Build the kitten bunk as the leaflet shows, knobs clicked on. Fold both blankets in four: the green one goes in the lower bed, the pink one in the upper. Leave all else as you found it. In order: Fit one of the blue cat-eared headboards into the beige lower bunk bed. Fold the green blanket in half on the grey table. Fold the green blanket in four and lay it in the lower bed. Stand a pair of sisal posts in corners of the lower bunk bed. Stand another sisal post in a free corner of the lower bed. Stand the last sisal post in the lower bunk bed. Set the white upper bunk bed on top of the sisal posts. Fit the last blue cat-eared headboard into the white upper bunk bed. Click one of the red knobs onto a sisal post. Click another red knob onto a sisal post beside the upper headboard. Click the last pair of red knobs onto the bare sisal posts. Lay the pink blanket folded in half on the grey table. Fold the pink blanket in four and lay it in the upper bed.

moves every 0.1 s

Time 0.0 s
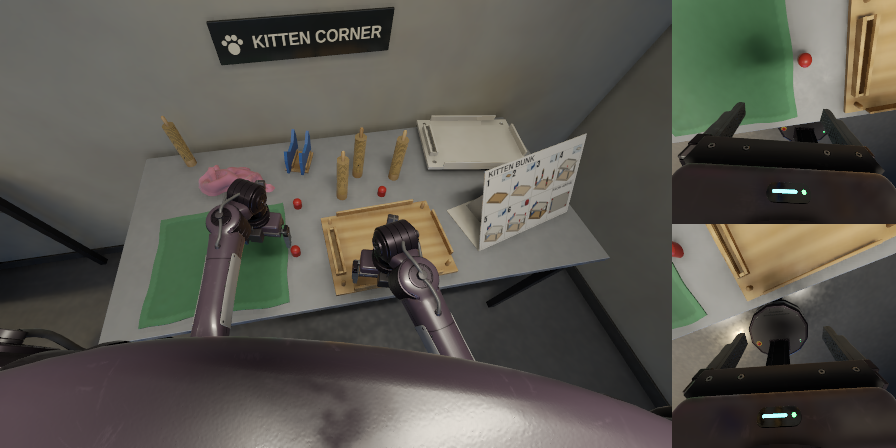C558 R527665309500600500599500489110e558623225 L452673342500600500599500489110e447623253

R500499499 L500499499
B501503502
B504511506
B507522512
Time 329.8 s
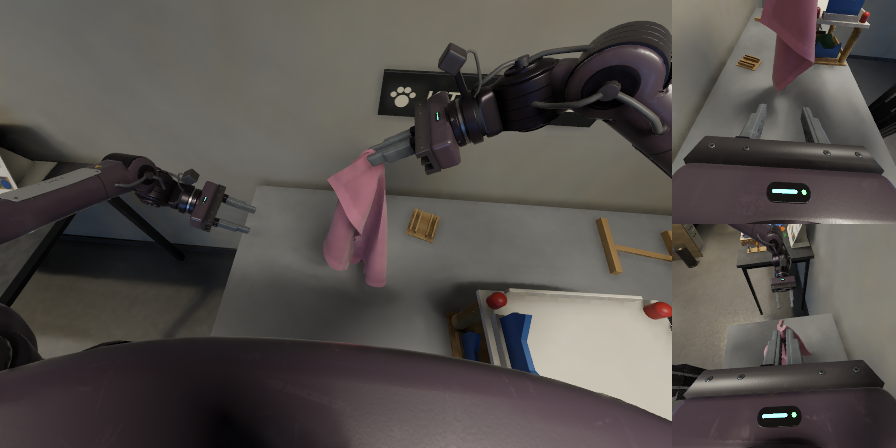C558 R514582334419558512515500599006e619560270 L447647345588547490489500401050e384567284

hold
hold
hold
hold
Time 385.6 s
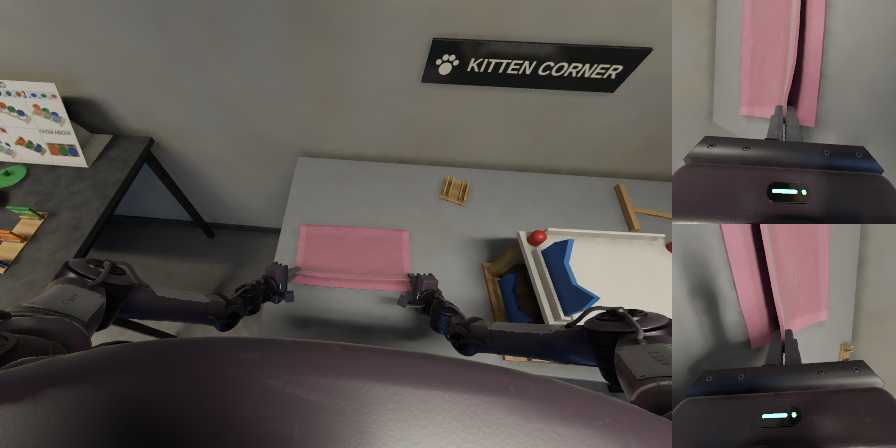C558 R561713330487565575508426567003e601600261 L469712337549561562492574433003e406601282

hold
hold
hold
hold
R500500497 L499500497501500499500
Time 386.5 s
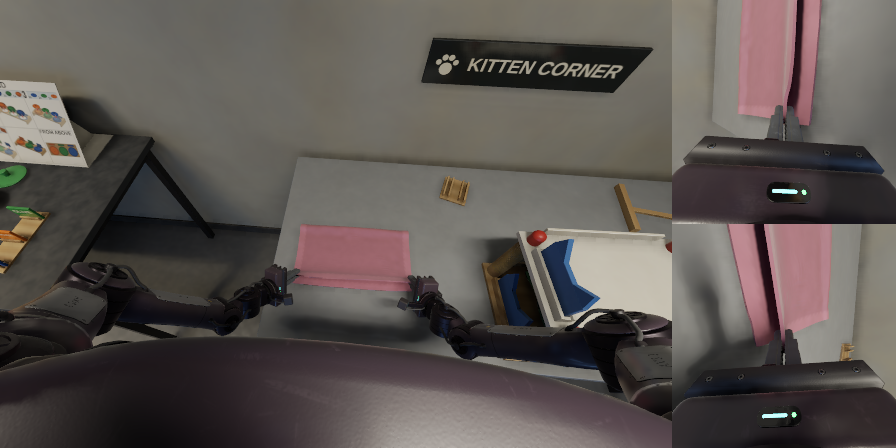C558 R561713329487565575508426567003e601601260 L468713335550560562493574434003e406602281

R501501495 L499500496
hold
hold
L500500498
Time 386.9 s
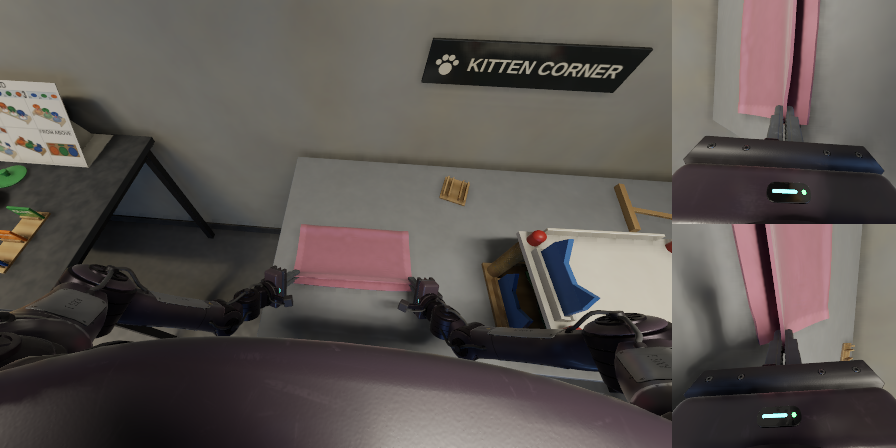C558 R561714328487565575508426567003e601601260 L468713335549560563493575434003e406602281

hold
hold
hold
R500499499500500499519 L500499500500500500519
hold
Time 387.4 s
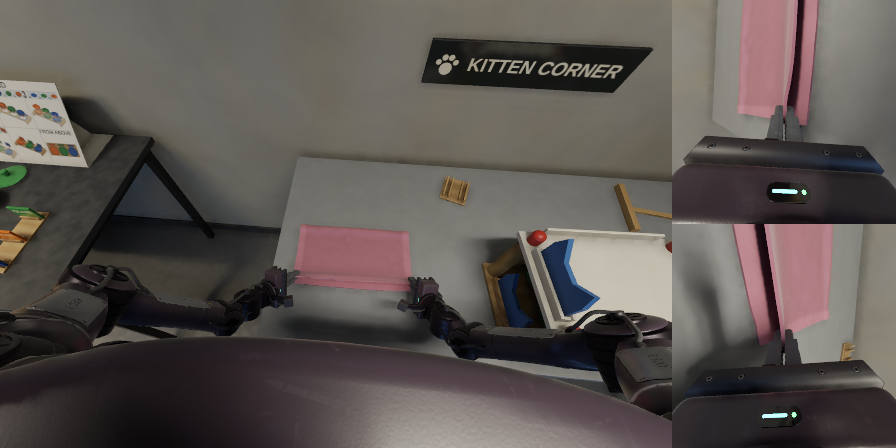C558 R561713328488566574507426567003e601601260 L468713335549560563493575434003e406602280

hold
hold
hold
hold
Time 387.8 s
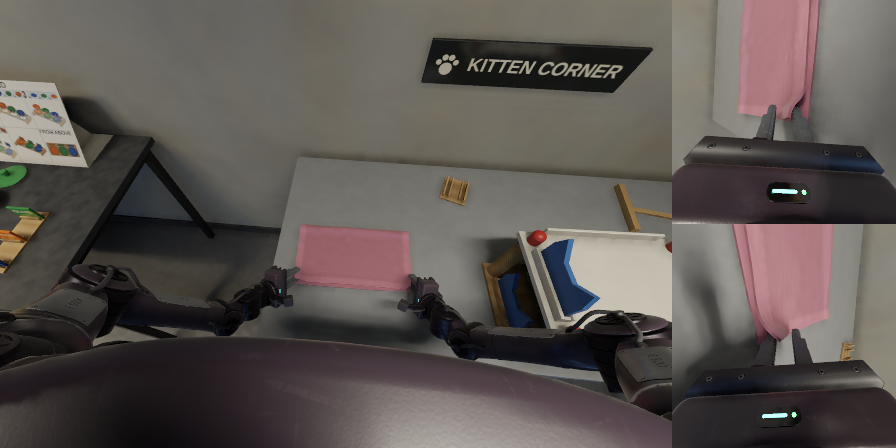C558 R561713328488566574507426567022e601601260 L468713335549560563493575434022e406602281

hold
hold
R501497496 L497497496
R502495493 L494495493
R504492489 L490492490
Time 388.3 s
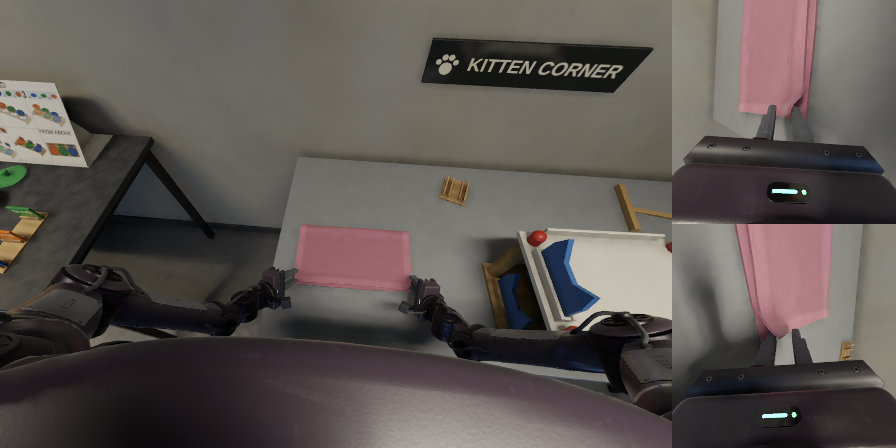C558 R561712326488566574507426567022e602600259 L467712333549560563493575434022e405601280

R506489485501500501500 L487490488500501500500
R506486485 L487488488
R505485486500500500504 L490486489500500500504
R503483490 L493484491
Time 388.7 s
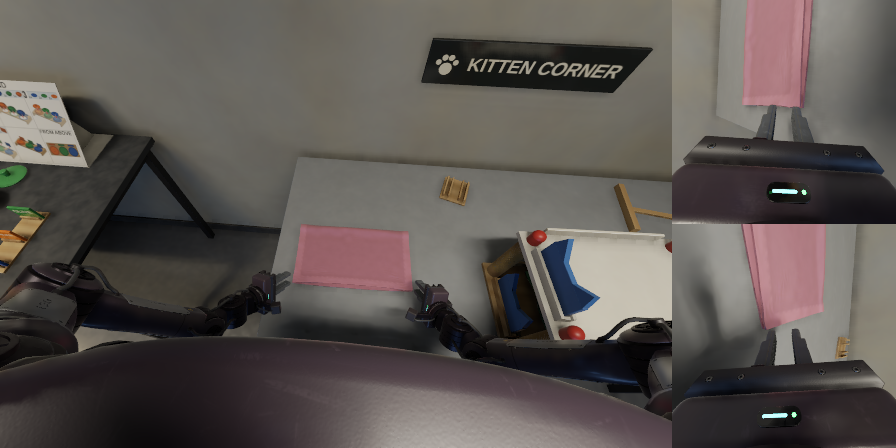C558 R564706320488565575507426566022e608596256 L462706328549561562493574434022e398597279

R502482492500500500507e512487500 L495481493500500500507
R501481494 L497479493
R501480495501500500510 L498479494500501500503e488484501
R501480495 L498480494e490485501
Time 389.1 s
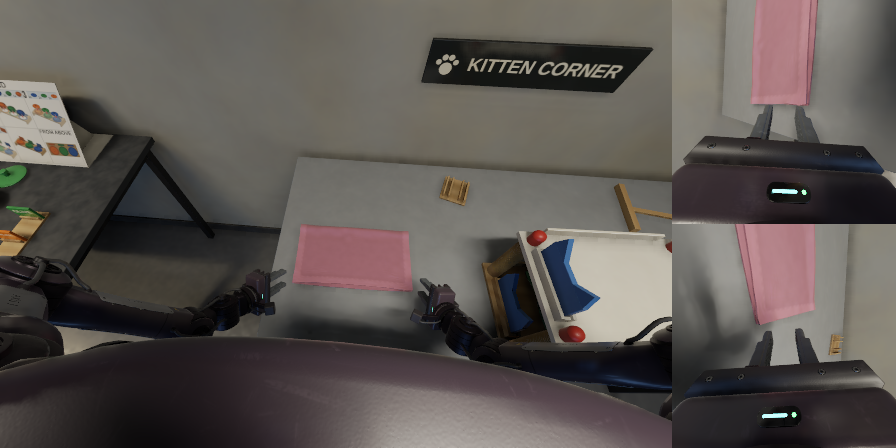C558 R565698317488565575508425566032e613590255 L460697326550561562492574433032e391590279

R500482495 L499481495e490487499
R500486496 L499486495e492491499
R500490497 L499490497
hold
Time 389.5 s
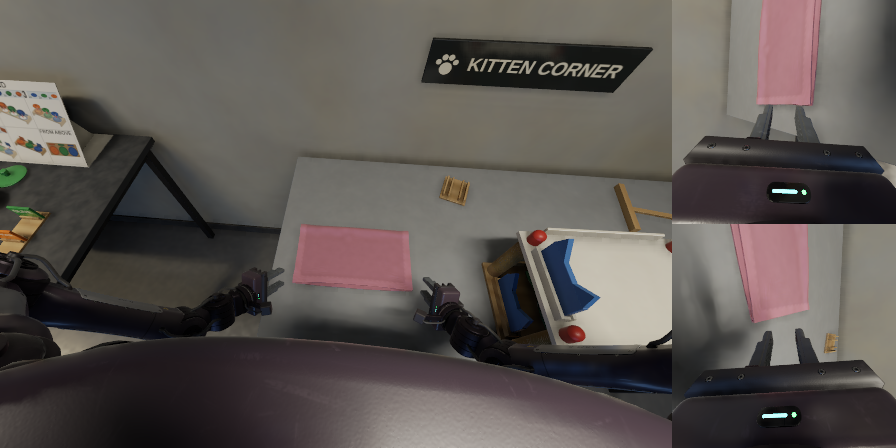C558 R565692316488565575508425566032e617586253 L460692324550561562492574433032e387585278

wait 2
L500499499
L500499499
R499499499499500501500 L501499500
R497499498499502502503 L502500501500501502503
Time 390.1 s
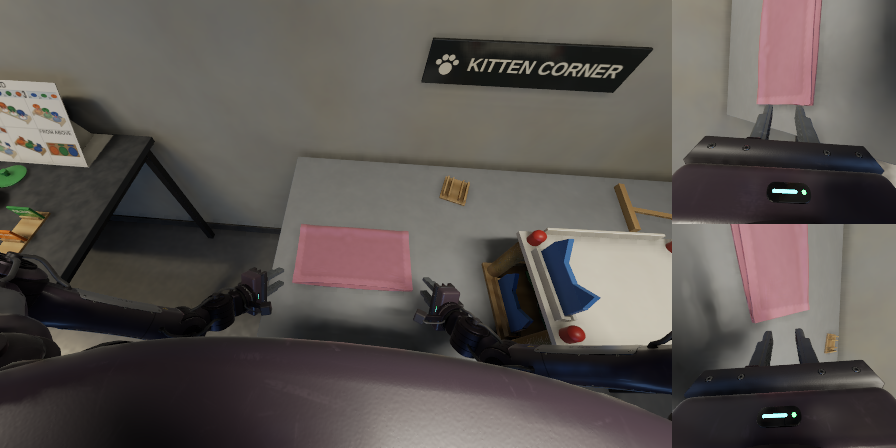C558 R564692316487565575508426566032e617586253 L460692325550561562492574433032e387585278

R494500497498504503500 L503500502500503504500
R490500496497505504505 L505499503500505506504
R487500496497507506500 L507499504500506508500
R484500495496509507507 L508500506500507509500
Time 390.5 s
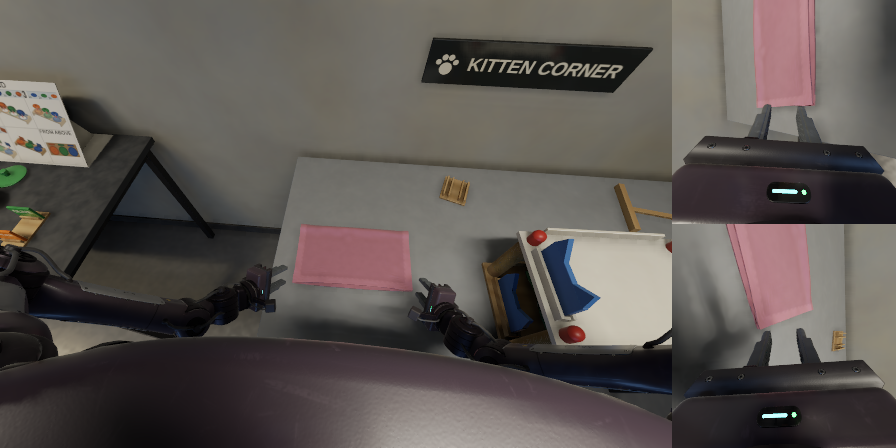C558 R560692315489567573518429568037e616587253 L462692326548565559481573435036e388583280

R482500495495510508500 L509500507500507510500
R481500494495510508500 L509499507500508512504
R481500494495511509500 L510499508500509512500
R480501494494511509504 L510499508499509512500
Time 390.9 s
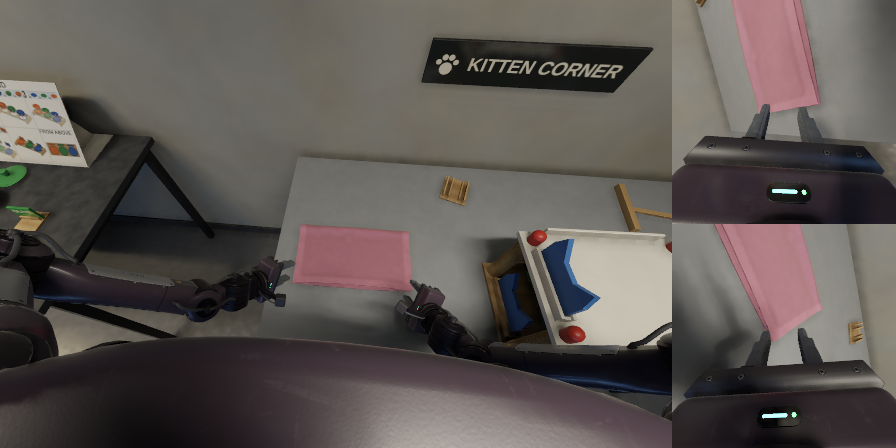C558 R552693313491572569538438569039e614590253 L466692330543573553461568438040e390581285

R480500494494511509500 L510500508499509512500
R480500494495511509503e493507504 L510500508500509512504
R480501493495511509500 L510499508500509512500
R480500494494511509500 L510499508500509512500e515495518
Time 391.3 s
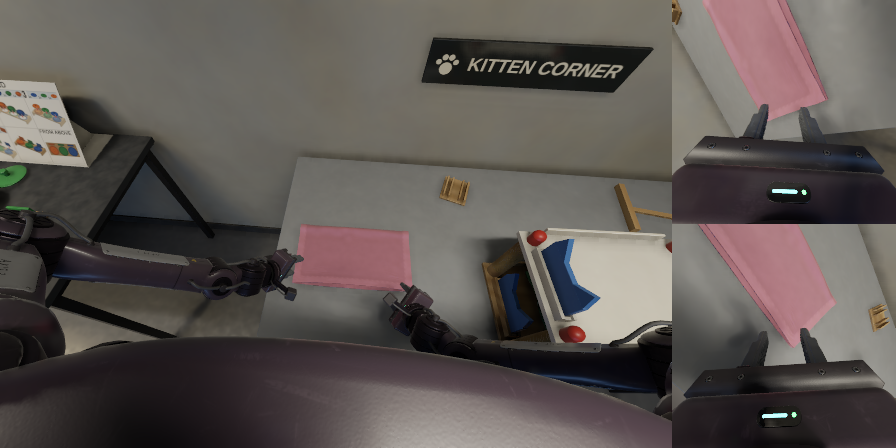C558 R543693311493576564558451565046e611594254 L471692334536581547441559445044e394579291

R480500493494511509500 L510499508500508512500
R480500493495512509504 L510499508499508513504
R479501494495512508500 L509499508499509512500
R479502495495512508500 L510499508500509512500
